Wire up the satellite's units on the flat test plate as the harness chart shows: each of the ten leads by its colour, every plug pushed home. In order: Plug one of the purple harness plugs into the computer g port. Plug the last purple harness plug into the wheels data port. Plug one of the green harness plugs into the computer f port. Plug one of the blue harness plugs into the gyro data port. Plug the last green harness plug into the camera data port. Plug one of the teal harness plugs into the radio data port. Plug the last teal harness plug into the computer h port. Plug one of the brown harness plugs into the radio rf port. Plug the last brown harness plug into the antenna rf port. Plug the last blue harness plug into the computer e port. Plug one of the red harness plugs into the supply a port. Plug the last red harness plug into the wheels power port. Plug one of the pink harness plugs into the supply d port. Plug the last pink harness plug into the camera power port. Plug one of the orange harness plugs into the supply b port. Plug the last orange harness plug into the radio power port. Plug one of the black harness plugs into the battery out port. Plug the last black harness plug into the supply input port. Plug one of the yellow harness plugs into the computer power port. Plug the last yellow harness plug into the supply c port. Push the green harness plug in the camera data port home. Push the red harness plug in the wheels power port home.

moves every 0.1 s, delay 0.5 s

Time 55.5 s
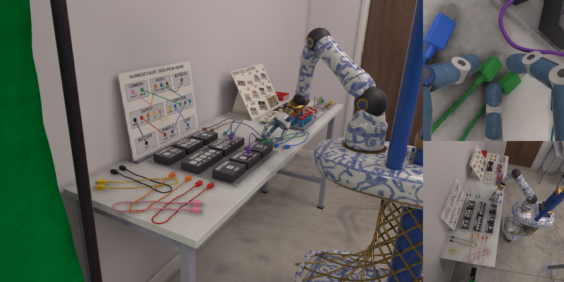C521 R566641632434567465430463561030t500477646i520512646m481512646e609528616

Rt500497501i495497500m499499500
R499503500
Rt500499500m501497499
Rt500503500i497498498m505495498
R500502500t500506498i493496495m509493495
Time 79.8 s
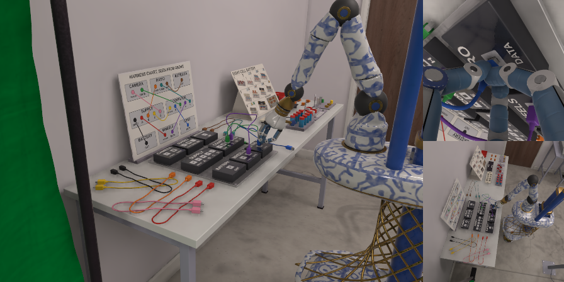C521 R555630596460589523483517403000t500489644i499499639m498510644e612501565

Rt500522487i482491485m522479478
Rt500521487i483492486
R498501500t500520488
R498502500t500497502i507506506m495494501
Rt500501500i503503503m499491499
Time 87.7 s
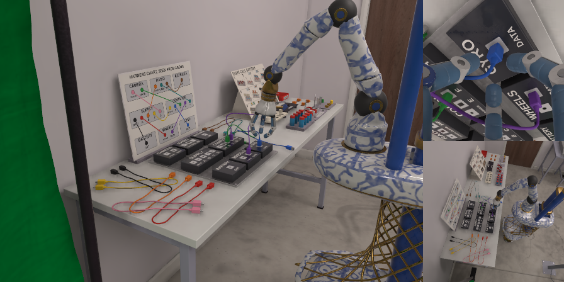C521 R553621597488599507486506401032t500476647i520512646m479512647e611502564

R500469500498500495500
R499473500498500496500
R500482501498500497500
R500492500
hold
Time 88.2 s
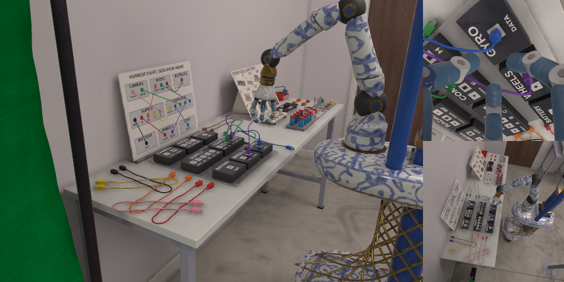C521 R553605597494600503486502401032t500476647i520512646m479512647e618499564

hold
hold
hold
R495493508t500503500i498499500m502498500
R489487517500499500500t500504499i496498499m504498499
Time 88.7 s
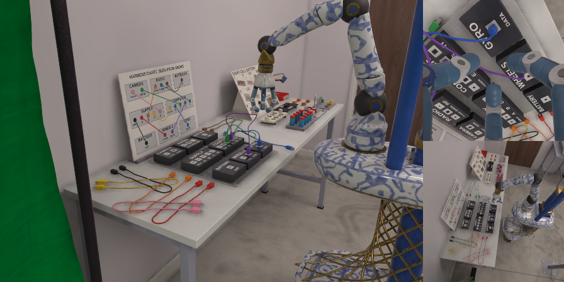C521 R553595597499600501487501401032t500476647i520512646m479512647e620498564

R481490527500498500500t500514494i484491492m516490492e478508505
R475496535500497500500t500503500i497499500m503498500e467514509
R471500540500496500500t500508497i491495496m510494496
R470501543500496500500t500495503i506503504m494503504
R471502544500496500500
R470505544501495501500m494504503
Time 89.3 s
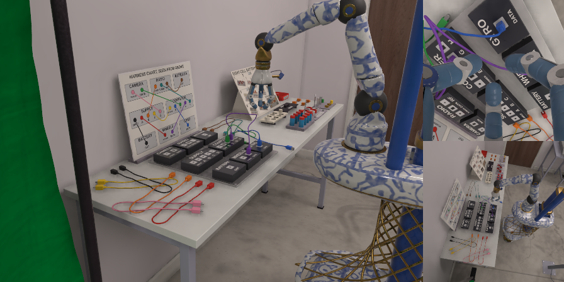C521 R551592600499600501487501401028t500478647i519511646m481511646e618499565

R471513542501495501500
R473521539500495501500
R476531533500495501500
R481539527501496501500
R487542519501496501500
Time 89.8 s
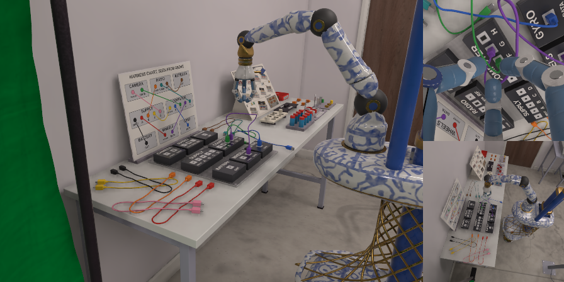C521 R536592622500600500494500400016t500483646i514508645m486508645e599510574

R491543512501497501500e487524509
R495539506501498501500e490517504
R497533502500498501500e493513503
R499526502
R500521501
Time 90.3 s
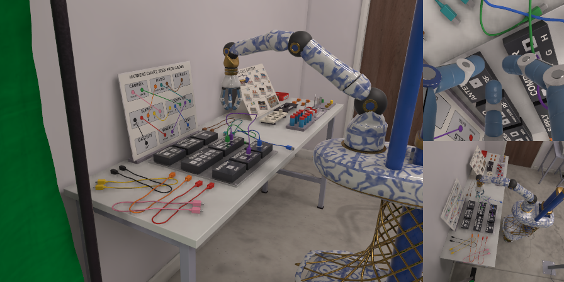C521 R521607642501600500504500400022t500481647i516509646m484509646e584530590

R500512500
hold
hold
hold
R499512500500502500500
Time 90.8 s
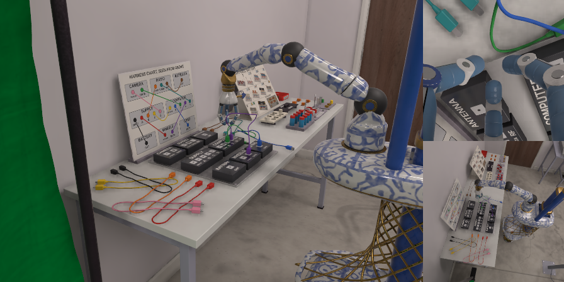C521 R519624645500600499507499400022t500481647i516509646m484509646e579540594

R498523500500505500500
R498527501500507500500
R499526500501506500500
R500521500
R500514500500501500500
R500507500
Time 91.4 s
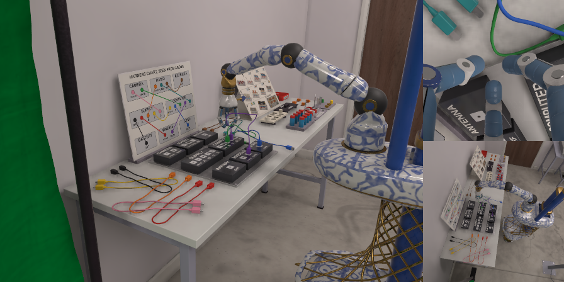C521 R519629645500600500506500400022t500481647i516509646m484509646e578542594

R500502500
hold
Rm498499500
Rt500503500i498499500m501498500
Rt500505500i496498500m503497500
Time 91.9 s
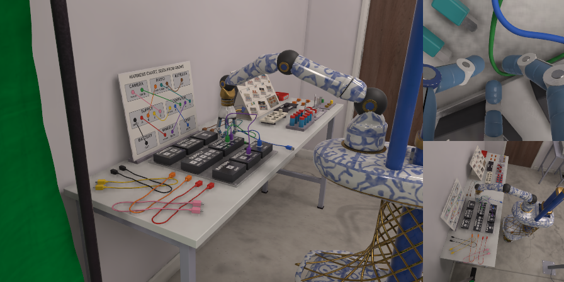C521 R519641645500600500498500400022t500481647i516509646m484509646e576548596

Rt500505500
Rt500505500i496498500m503497500
Rt500505500i496498500m504498500
Rt500505500i496498500m504498500
Rt500505500i496498500m504498500
Rt500505500i496497500m504498500
Rt500506500i495497500m505497500
